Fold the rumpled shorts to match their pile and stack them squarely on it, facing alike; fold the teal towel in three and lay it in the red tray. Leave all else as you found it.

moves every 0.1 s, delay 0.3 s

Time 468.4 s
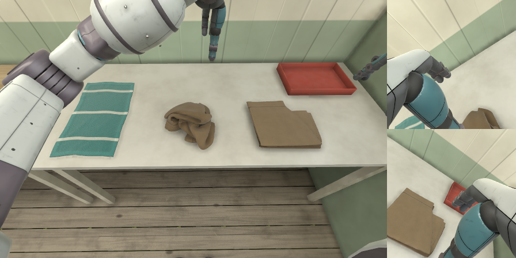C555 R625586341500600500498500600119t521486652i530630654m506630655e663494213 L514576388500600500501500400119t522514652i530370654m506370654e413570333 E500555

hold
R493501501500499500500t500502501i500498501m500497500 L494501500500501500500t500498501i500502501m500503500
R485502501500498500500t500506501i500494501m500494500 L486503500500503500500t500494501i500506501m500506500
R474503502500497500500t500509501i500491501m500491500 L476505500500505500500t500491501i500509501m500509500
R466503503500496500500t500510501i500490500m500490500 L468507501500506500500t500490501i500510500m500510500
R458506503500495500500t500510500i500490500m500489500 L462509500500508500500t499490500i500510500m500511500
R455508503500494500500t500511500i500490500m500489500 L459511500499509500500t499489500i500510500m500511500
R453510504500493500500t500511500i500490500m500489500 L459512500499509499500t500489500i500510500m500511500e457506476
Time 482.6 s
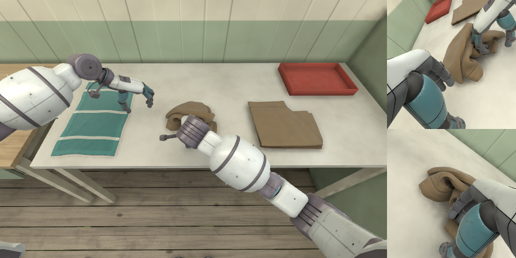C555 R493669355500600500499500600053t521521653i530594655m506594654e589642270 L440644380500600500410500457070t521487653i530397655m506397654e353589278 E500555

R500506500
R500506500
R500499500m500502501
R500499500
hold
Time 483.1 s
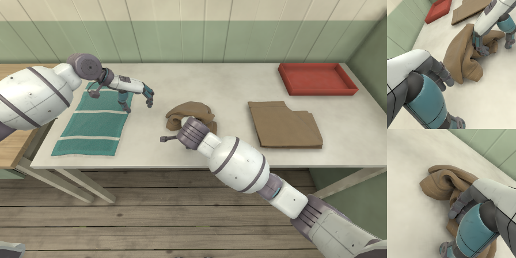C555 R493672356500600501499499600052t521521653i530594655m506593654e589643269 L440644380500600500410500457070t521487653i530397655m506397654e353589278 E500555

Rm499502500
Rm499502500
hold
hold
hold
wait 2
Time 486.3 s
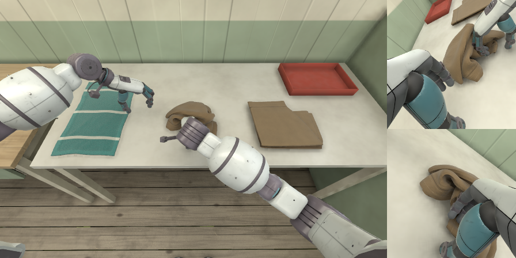C555 R493671356500600501499499600051t521523653i530593655m506594654e589643269 L440644380500600500410500457070t521487653i530397655m506397654e353589278 E500555

Rt500501500m500499500
Rt500508499i500495499m500496500
Rt500500501i500499500m500497500
Rm500496501
R500503500t500499500i500500501m500500501
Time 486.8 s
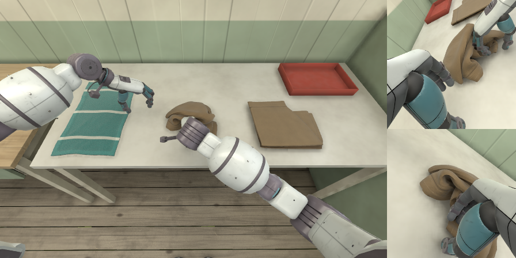C555 R493672356500600501499499600041t522529653i530588654m506592654e589643269 L440644380500600500410500457070t521487653i530397655m506397654e353589278 E500555

Rt500499500i500502501
R500502499t500501500i500498500m500497500
Ri500499500m500499500
R500503500t500507499i500495499m500498500
Rt500501500i500499500m500498500
Rt500501500i500498500m500496500
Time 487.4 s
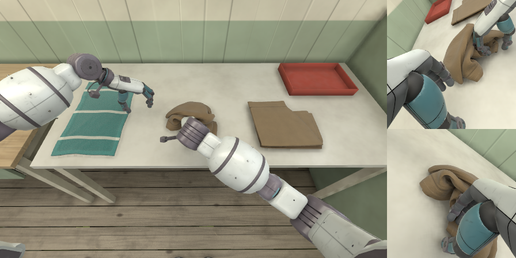C555 R493672356500600501499499600037t522531653i530587655m506589654e589643269 L440644380500600500410500457070t521487653i530397655m506397654e353589278 E500555

R500502499m500496501
hold
Rt500501500i500499500m500501500
R500503499t500506499i500496499m500499499
Rt500501500i500499500m500498500
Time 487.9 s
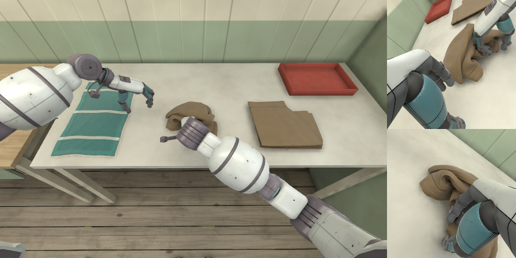C555 R493672356500600501499499600031t522534653i529583654m506586654e589643269 L440644380500600500410500457070t521487653i530397655m506397654e353589278 E500555

Rt500501500i500498500m500497501
Rm500497501
Rm500496500
Rt500501500m499500500
Rt500508498i500496499m500498499
Rt500500501i501500500m500497500
Rt500501501i500499501
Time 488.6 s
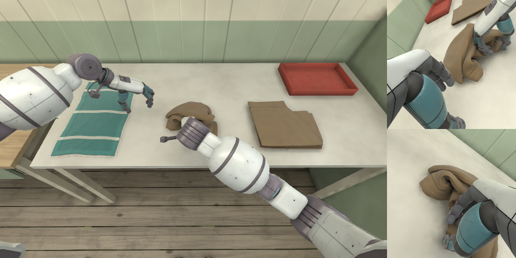C555 R493672356500600501499499600025t522536653i529580654m506583654e589643269 L440644380500600500410500457070t521487653i530397655m506397654e353589278 E500555

Ri500500501m500497501
Rt500501500i499500500m500501501
Rt501513496i500492497m500497499
Rt502521493i500487496m500494498
R500503500t502522492i500486495m500492497
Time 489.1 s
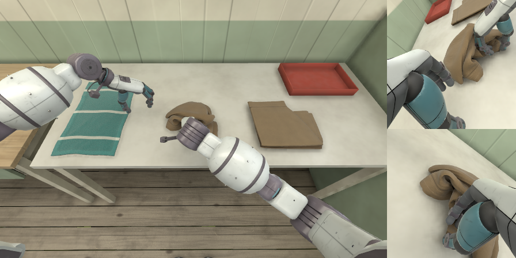C555 R493672356500600501499499600020t521538653i530578655m506580654e589643269 L440644380500600500410500457070t521487653i530397655m506397654e353589278 E500555

Rt503522491i500486495m500491497
Rt503521491i500485494m500493498
R500501500t503521491
Ri499484494m500495499
R500502500t502518493i499485495m500496499
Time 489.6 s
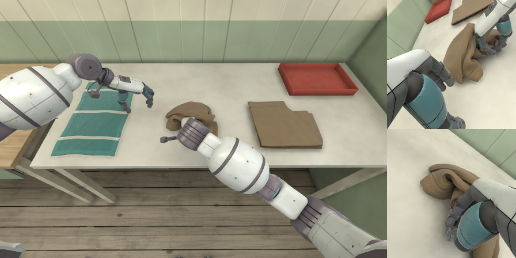C555 R493672356500600500499500600000t522553649i530571652m506572651e589643269 L440644380500600500410500457070t521487653i530397655m506397654e353589278 E500555

R500503500t501515495i499487496m500497500
Rt501512496i499489497m500498500
Rt500509497i499491497m500499500
Rt501510497i499489497m500498500
Ri499490497
Rt502520491i499483493m501495498
Rt503527487i499479491m501492497
hold
R501502499i500478491
Rt504527487
Rm500492497
R500503500t503528487
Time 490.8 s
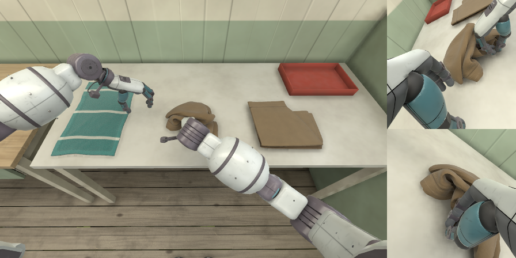C555 R493672356500600501499499600000t522553651i529570654m506570652e589643269 L440644380500600500410500457070t521487653i530397655m506397654e353589278 E500555

hold
Ri497478490
R500502500m501493497
hold
hold
Rt504528486
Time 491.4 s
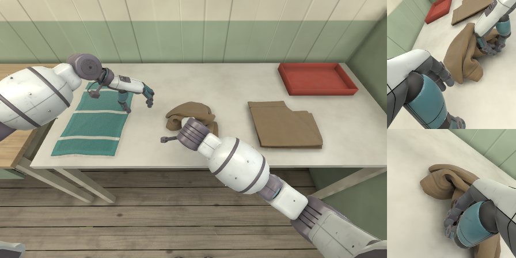C555 R493672356500600500499500600000t523554651i531570654m505568652e589643269 L440644380500600500410500457070t521487653i530397655m506397654e353589278 E500555

R500500500500500500500
hold
R500499499
R501497497
R501494496
R501491495
R501490493499499499500
R502491492499497499500
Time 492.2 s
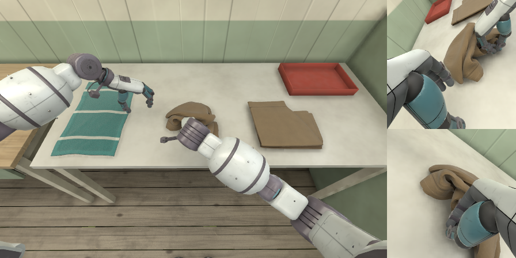C555 R493672355499600500499500600000t521554651i527570654m506567652e590643268 L440644380500600500410500457070t521487653i530397655m506397654e353589278 E500555

R502491492500495500500
R503492491500494500500
R503492490499494500500
R503493489499493500500
R504493489499493500500
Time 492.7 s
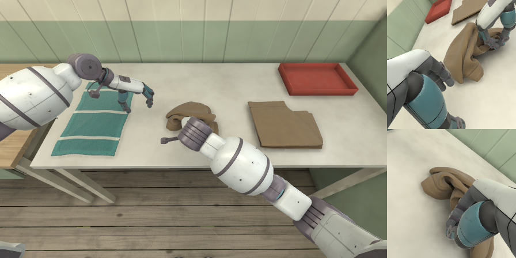C555 R494667352500600500495500600000t521554651i527570654m506567652e592642268 L440644380500600500410500457070t521487653i530397655m506397654e353589278 E500555

R505495489500493500500
R505495488500493500500
R505496487499494500500e515494498
R504496488499494500500
R503498491500495500500
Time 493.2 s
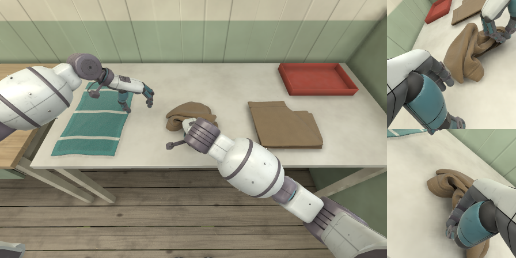C555 R496663346500600500484500599000t521554651i527570654m506567652e598640267 L440644380500600500410500457070t521487653i530397655m506397654e353589278 E500555

R503499493500497500500
R502500496499498500500
hold
R500500500
hold
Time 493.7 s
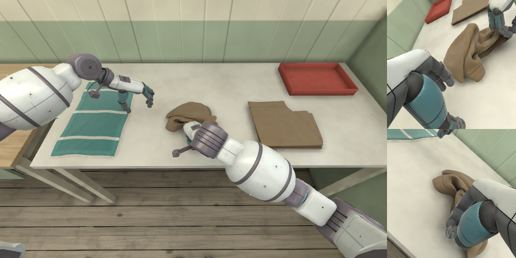C555 R498661341500600500474500597000t521554651i527570654m506567652e604638265 L440644380500600500410500457070t521487653i530397655m506397654e353589278 E500555

hold
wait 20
L504500499500502500500t500498500i500501500m500501500
L508500499500505500500t500495500i500505500m500504500
L514501498500508500500t500495500i500503500m500501500
L518502497500510500500t501486499i500508500m500504500
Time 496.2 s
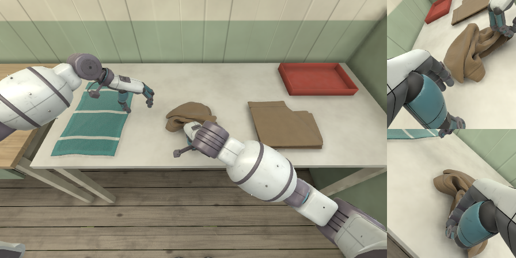C555 R498661341500600499473501596000t522554651i526571654m506566651e605638266 L440644380500600500410500457070t521487653i530397655m506397654e353589278 E500555

L521504497500513500500t500499500i500501500
L523506497500515500500t500494500i500505500m500504500
L522508497499515500500t499505500i500498500m500501500
L522509497499515500500
L520509498500515500500
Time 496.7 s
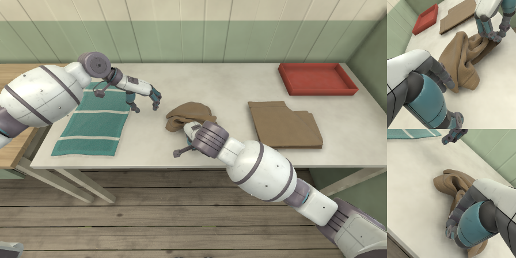C555 R498661341500600499473501596000t522554651i526571654m506566651e605638266 L449645379500600501403500474055t522478653i530403655m506402654e358591283 E500555

L519511498500516500500t500502500
L518512499500516500500
L517513499500515500500
L516515500500513501500
L515518500500511501500
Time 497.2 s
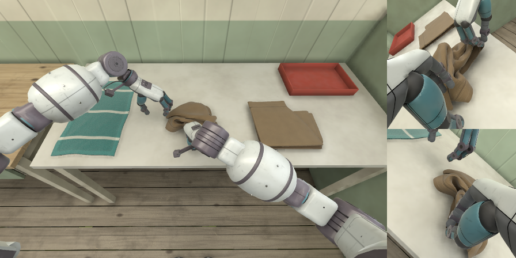C555 R498661341500600499473501596000t522554651i526571654m506566651e605638266 L459650377500600500400500502059t521482653i530402655m506402654e367596291 E500555

L514522500500509500500
L510524501500507500500e514507508
L507524502500504500500e511506505
L503520503
L501516502500500500500
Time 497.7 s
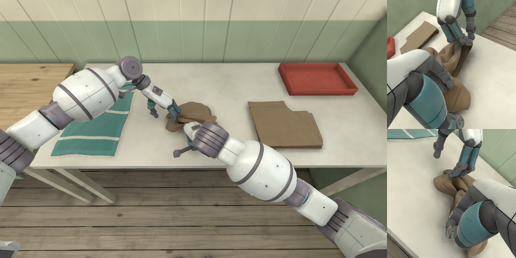C555 R498661341500600499473501596000t522554651i526571654m506566651e605638266 L467659377500600500403500523059t521482653i530402655m506402654e376600297 E500555

L500512501
L500506501
hold
Lm500499500
hold
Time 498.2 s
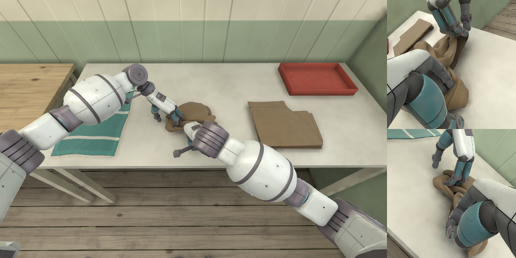C555 R498661340500600499473501596000t522554651i526571654m506566651e605638266 L469668378500600500403500525059t521482653i530402655m506402654e381603299 E500555

L499501500
L499503500
L500504500m499500500
L500505500
L500505500
L500506500
L500506500
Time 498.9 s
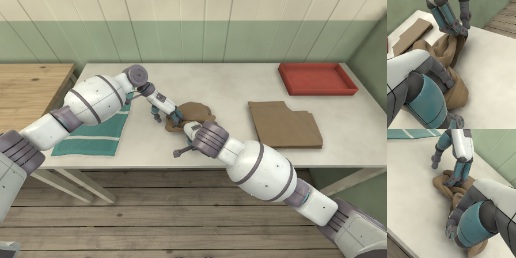C555 R498661341500600499473501596000t522554651i526571654m506566651e605638266 L469669379500600500403500525060t521482653i530402655m506401654e381603299 E500555

L500506500
L500500500m501500500
Li501500500
hold
hold
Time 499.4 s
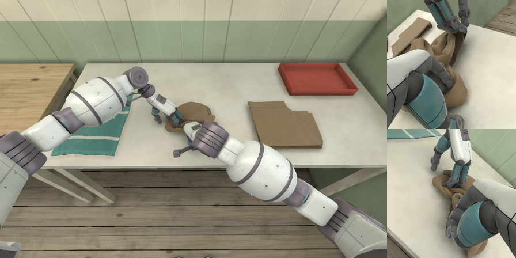C555 R498661341500600499473501596000t522554651i526571654m506566651e605638266 L469671379501600500403500525060t521482653i530402655m505402654e382604298 E500555

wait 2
Li499500500
L500501498500496500500
L500501497500491500500
L500501496500488501500
L500500496500488501500
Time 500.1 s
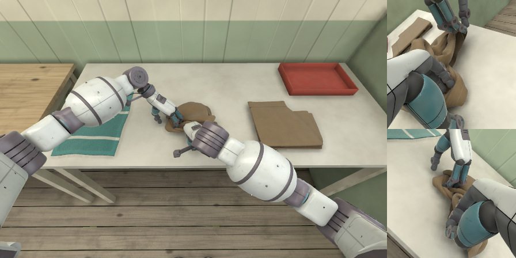C555 R498661341500600499473501596000t522554651i526571654m506566651e605638266 L469670379500600500403500525060t521482653i530402655m506402654e381604298 E500555

L500501495500488500500m499500501
L500501496500488500500
hold
L500501499501497500500
L500501500
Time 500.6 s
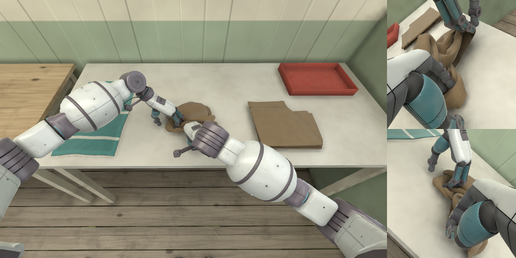C555 R498661341500600499473501596000t522554651i526571654m506566651e605638266 L469671377500600500400500507060t521482653i530402655m506401654e377605293 E500555

hold
Li501499500m500501499
hold
hold
L500502500
hold
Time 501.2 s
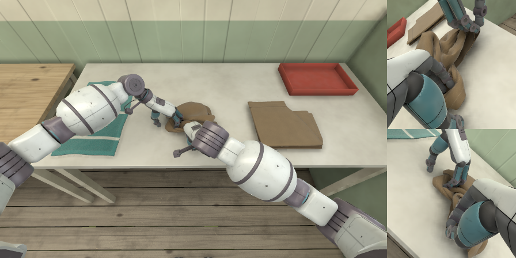C555 R498661341500600499473501596000t522554651i526571654m506566651e605638266 L469671376500600500400500500060t521482653i530402654m505402654e375606291 E500555

L500502500m501500500
hold
L500502500i499499500
Lt500498500i499501500m500501500
L500503500
Lt501492500i500505500m500502500
L500502500t500499500i500502500
Lt500494500i500504500m500502500
Lt500501500i500501500m500500501
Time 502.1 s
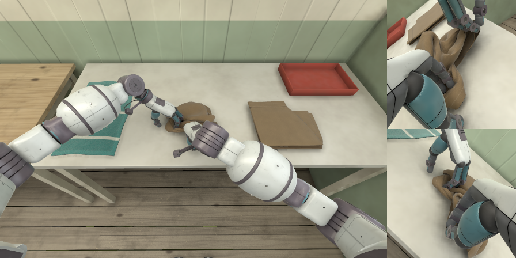C555 R498661341500600499473501596000t522554651i526571654m506566651e605638266 L469671376500600500400500500058t521481653i530403654m506402654e375606291 E500555

Lt499500500i500502500m500503500
Lt500494499i500505500
Lt500499500i500501500m500501500
Lt500499500i500503500m500503500
Lt500498500m500501500
L499503500t501490499i500508499m500503500
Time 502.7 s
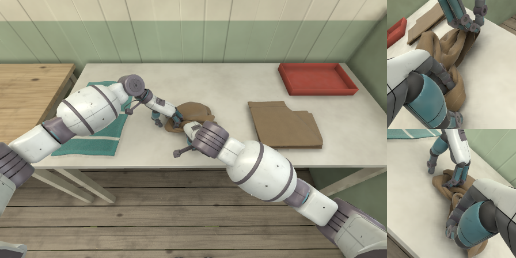C555 R498661341500600499473501596000t522554651i526571654m506566651e605638266 L469671376501600500400501500048t521474653i530407654m506405654e375606291 E500555

Lt500501500i500502500
Lt500499500i500502500m500501500
L499502500t499503501
Li500501501m500504501
Li500501500
hold
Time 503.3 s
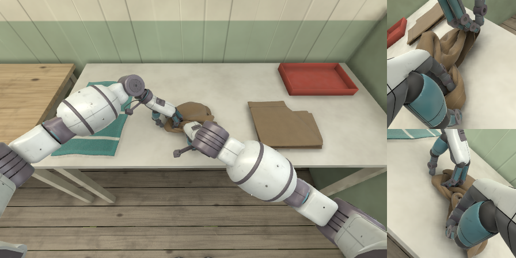C555 R498661341500600499473501596000t522554651i526571654m506566651e605638266 L469671376501600501400501500042t522472653i530410654m506407654e375606291 E500555

Lt501493499i500504499m500501499
Lt500499500i500501500m500502500
Li500499500m500501500
Lt500493499i500504500m500504500
Lt501484496i500510498m500506498
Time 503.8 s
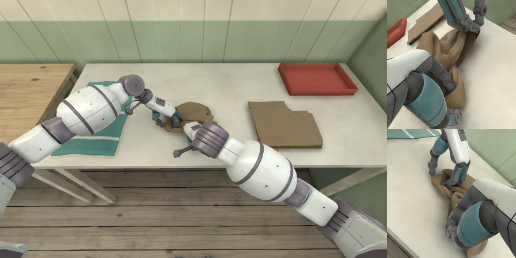C555 R498661341500600499473501596000t522554651i526571654m506566651e605638266 L469671376501600501400501500038t522469653i529413654m506410654e375606291 E500555

Lt502480495i500513497m500508498
Lt502483495i500512497m500508498
Lt501490497
L500502500t500496500i500504500m500504500
Lt499502502i500501501m500501501
L500502500t499505502i500499501
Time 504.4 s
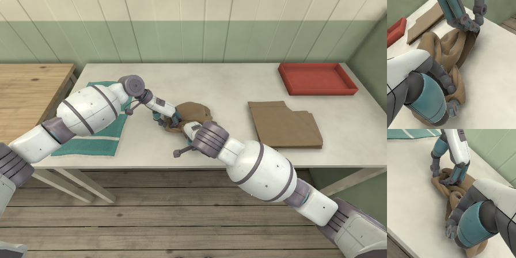C555 R498661340500600499473501596000t522554651i526571654m506566651e605638266 L469671376500600500400500500011t523452649i529423652m506417652e375606291 E500555

Lt499505502i500499501m500501501
L499503500t499505502i500498501
Lt499504502i500498501m500500501
Lt500503501
L500503500499500501500t500503501i500497501
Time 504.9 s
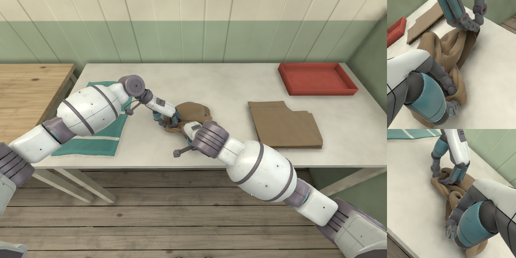C555 R498661341500600499473501596000t522554651i526571654m506566651e605638266 L469671376500600501400500500012t522455651i529424653m506420653e375606291 E500555

Lt500505501i500498501
Lt500501501i500497501m500498501
Li500498501m500499501
L499502500i500501501m500503501
hold
L500503500m500504501
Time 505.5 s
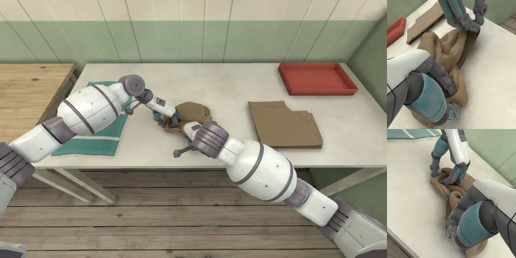C555 R498661341500600499473501596000t522554651i526571654m506566651e605638266 L469671376500600500400500500019t522461653i529423654m506420653e376606291 E500555

Lt500494498i500502499m500500499
Lt501487497i500506498m500502499
Lt501482495i500510497m500504499
L499502500t502479492i500513495m500506498
Lt502479491i500515494m500507497
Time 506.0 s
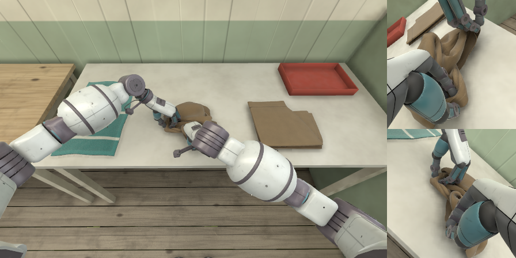C555 R498661341500600499473501596000t522554651i526571654m506566651e604638266 L469671376500600500400500500013t522457653i529426654m506422654e375606291 E500555

Lt503476489i500517493m500508497
L499503500t503475489i499519493
Lt503474488m500507498
Lt503473487i499520492m500507497
Lt504472487i500521491m501508497
hold
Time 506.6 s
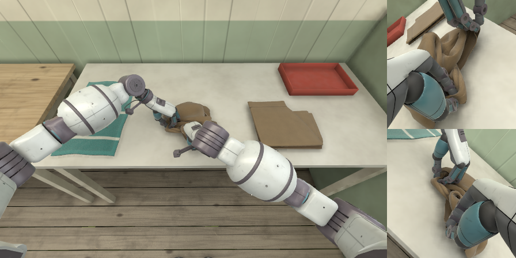C555 R498661341500600499473501596000t522554651i526571654m506566651e605638266 L469671376500600500400500500001t522449651i529428653m506427652e376606291 E500555

hold
Lm500508497
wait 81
R503500500500498500500 L498500497
R506499500500495500500 L497497494
R510497501500492500500 L496493490500499500500
R513495501500489500500 L495488488500498500500i500522491
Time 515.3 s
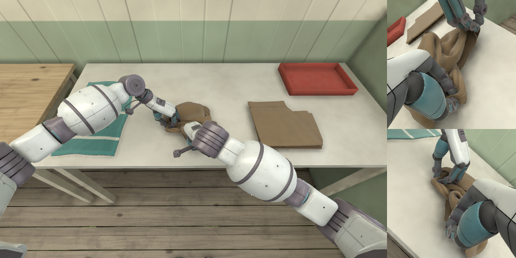C555 R498661341500600499473501596000t522554651i526571654m506566651e605638266 L469671376500600500400500500000t522449651i529428654m506428653e376606291 E500555

R517493502500486501500 L493483485
R520491502500485501500 L493480483500498500500t503471487
R521489503500484501500 L492478483500498500500
R521488503501484501500 L492477483500498499500
R523485504502485502500 L492476483500497498500m500507497
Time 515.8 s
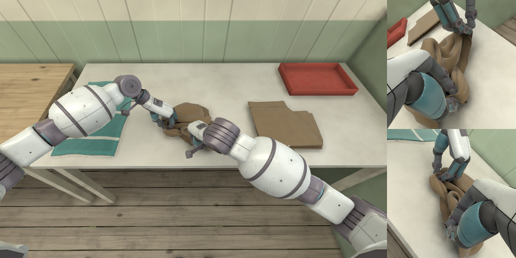C555 R504660341501600500458501591000t522554651i526571654m506566651e614632266 L467666371500600500400500498000t523448651i532429654m506429652e370604287 E500555

R526483503502486503500 L491476482500496496500
R528479504502486504500 L491474482500496495500m501508497
R529475506502485504500 L491473481500496495500t502471486
R528473507503486504500 L491472483500496496500i496523491
R527472508503486503500 L491471486500496496500
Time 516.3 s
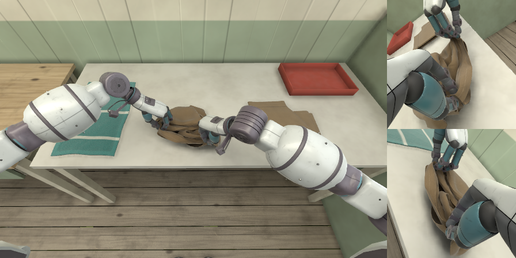C555 R515653342498600502435497576000t522554651i526571654m506566651e632618266 L463654362502600501400502493000t524448651i533428654m505429652e360599279 E500555

R523472508502486503500 L492471489500496495500i498524490e482483485
R519471510502487503500i503476490 L493471492500496495500
R514471511502490504500t505528487 L494471497500496495500i501526489
R510471511502494504500i499474489 L495471500500496496500m500508497
R508471511502497503500t503518491i491479491e507484504 L495470504501497496500
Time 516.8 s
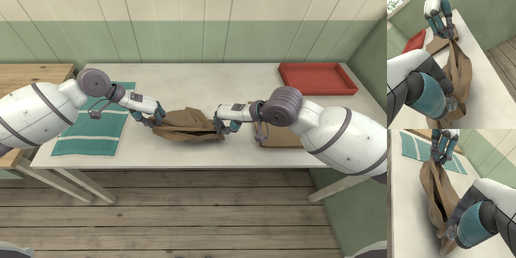C555 R527639346491599506418489557000t521554651i526571654m506562650e647599264 L459640354510599502402511485000t522447651i528426655m506429653e350592270 E500555

R506470512502498504500i493488494m500495498 L497468506501497495500
R505470513502499504500i494487494 L498468508501497495500t503472486
R503476511501499503500i495485493 L499475508501498496500
R501486506 L500486505
hold
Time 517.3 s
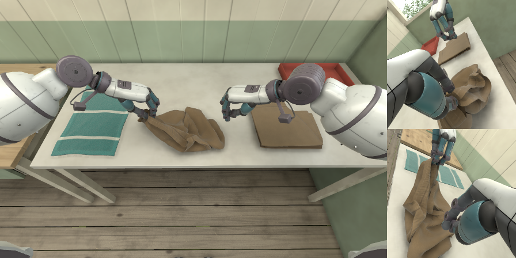C555 R532623352483598509414481547000t521568646i534562652m506565651e652590266 L457624354518598505404519479000t522446651i529426655m506430653e346586267 E500555

Rt504514493
R500500500t503510495i495489495m501496499 L500499500
Rt502504498i496493497m501498500
Rt501497500i497496499m500500501
Rt500490503i499500501m500502502
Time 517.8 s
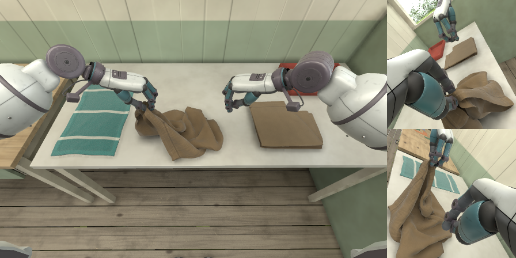C555 R533617355480598510414478546000t521568646i534561652m505565651e652588268 L457617356521598506405522477000t522446651i529426655m506430653e346584267 E500555

Rt499484504i500505502m500505503 E500492
Rt499485504i500505502m500506503 E500473
Rt498485504i501505503m499506504 E500452
E500445
Rt497486504i502506502m499507504 E500458
